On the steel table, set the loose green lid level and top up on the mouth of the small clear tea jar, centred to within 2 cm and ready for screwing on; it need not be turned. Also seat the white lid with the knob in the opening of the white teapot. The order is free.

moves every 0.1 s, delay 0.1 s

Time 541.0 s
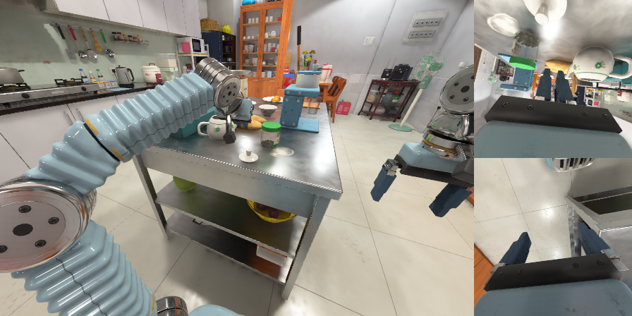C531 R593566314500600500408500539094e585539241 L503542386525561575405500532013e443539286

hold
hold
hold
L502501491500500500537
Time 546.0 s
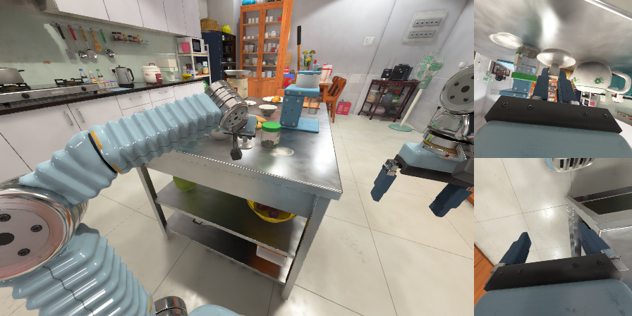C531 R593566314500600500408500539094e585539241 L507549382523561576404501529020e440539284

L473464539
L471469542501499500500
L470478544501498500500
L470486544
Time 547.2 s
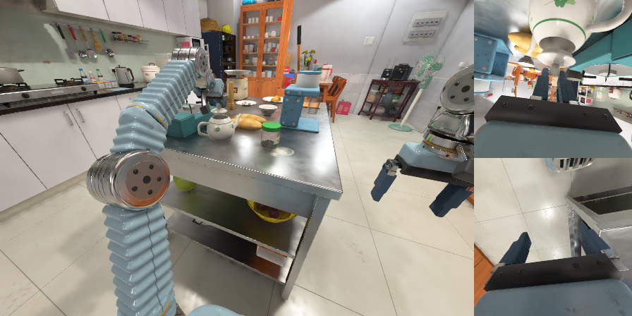C531 R593566313500600500408500539094e585539240 L483536416521560577403500526020e455542305

hold
L500503501
L501508503
L501508503
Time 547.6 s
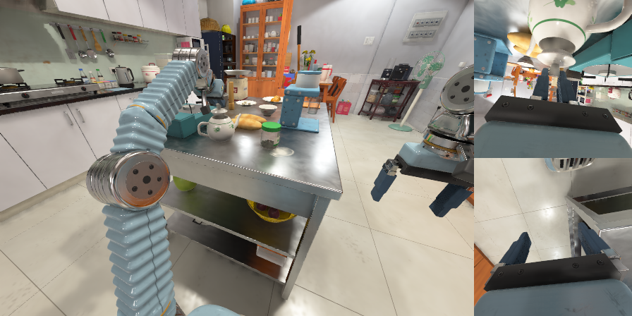C531 R593566313500600500408500539094e585539241 L483537417521560577403500526020e455542305

L501504501
L500503500
L500505499
L500505499
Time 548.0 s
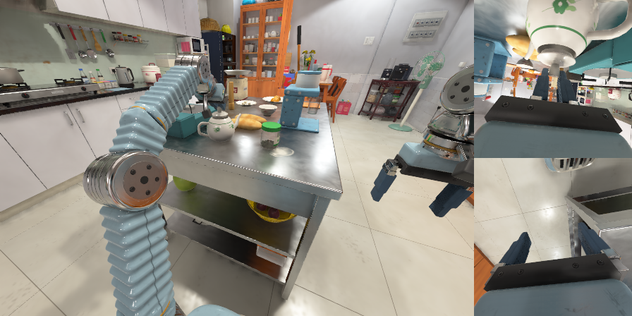C531 R593566313500600500408500539094e585539241 L484540418521560577403500526020e454542304

L500504499
L500503499
hold
L500501499
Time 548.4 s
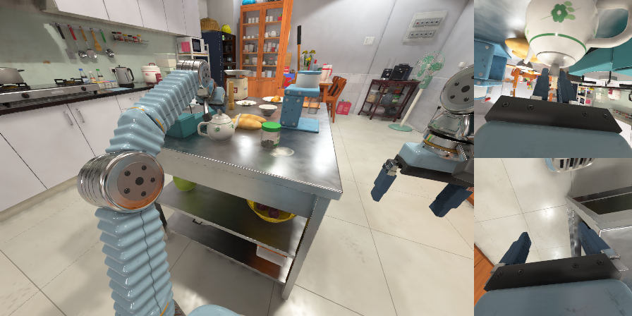C531 R593566313500600500408500539094e585539241 L484542418521560577403500526020e453542303

hold
hold
L500501499500500500530
hold
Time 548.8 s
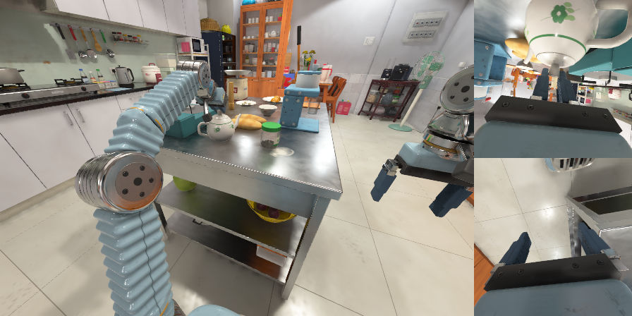C531 R593566314500600500408500539094e585539241 L484542418520560577403500526020e453542303

hold
hold
hold
hold
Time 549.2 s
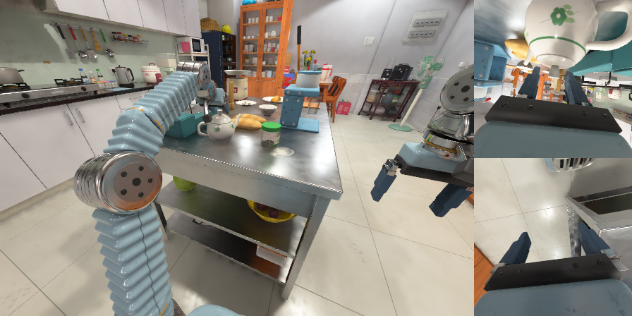C531 R593566313500600500408500539094e585539241 L484542418520560577403500526050e453542302

hold
hold
L499496497
L498492494
L496485486
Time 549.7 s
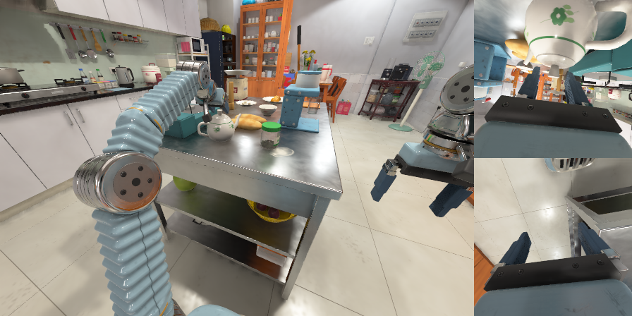C531 R593566313500600500408500539094e585539241 L483541417520560577403500526050e452541302

L494480476
L491477467
L490478462
L490480464
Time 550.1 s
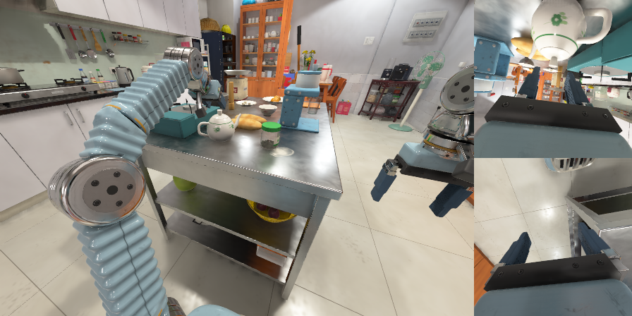C531 R593566313500600500408500539094e585539241 L480533404521560578403500526050e447539294

L491483469
L493487477
L496491484
L498494492
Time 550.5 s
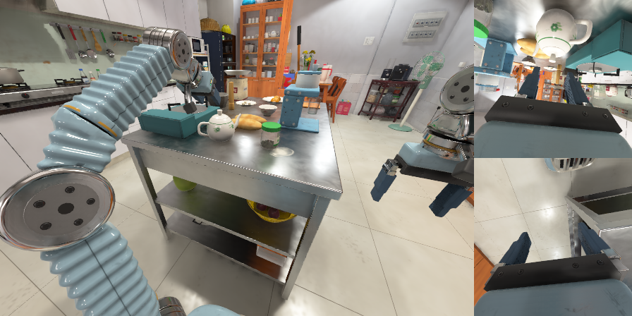C531 R593566314500600500408500539094e585539241 L477528395520560578403500526050e442539288

L499496496
hold
L500498498
hold
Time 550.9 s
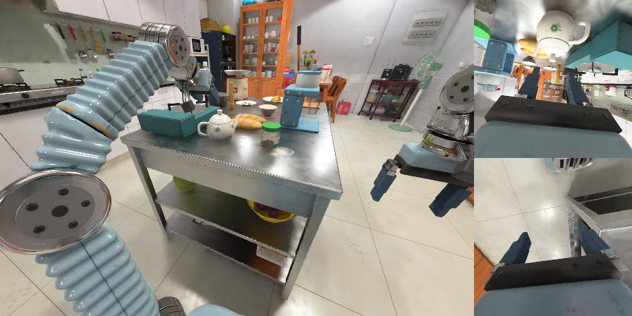C531 R593566314500600500408500539094e585539241 L477527394520560577403500526050e442539288

hold
hold
hold
hold
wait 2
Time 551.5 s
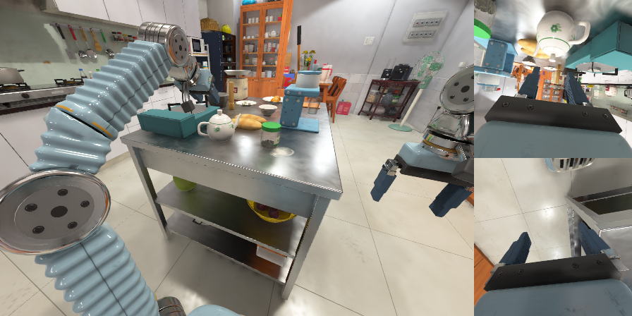C531 R593566314500600500408500539094e585539241 L477527394520560577403500526050e442539288

hold
hold
hold
hold
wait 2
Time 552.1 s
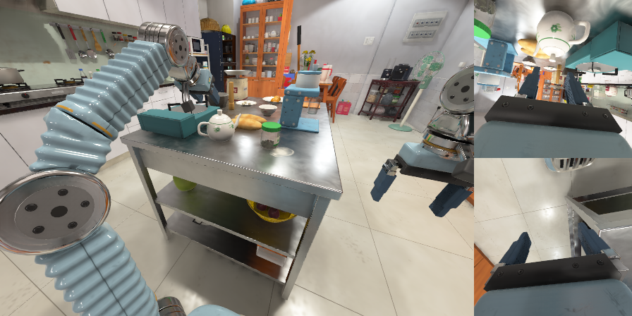C531 R593566314500600500408500539094e585539241 L477527394520560577403500526050e442539288

hold
hold
hold
hold
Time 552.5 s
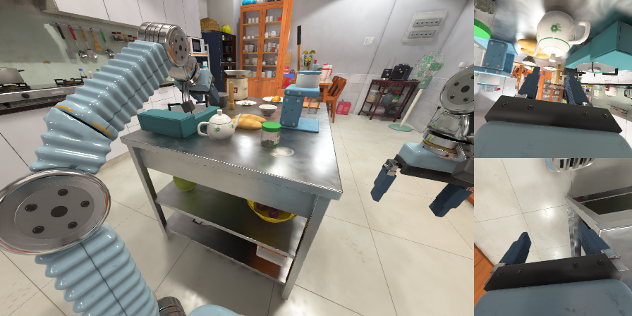C531 R593566314500600500408500539094e585539241 L477527394520560577403500526050e442539288

done
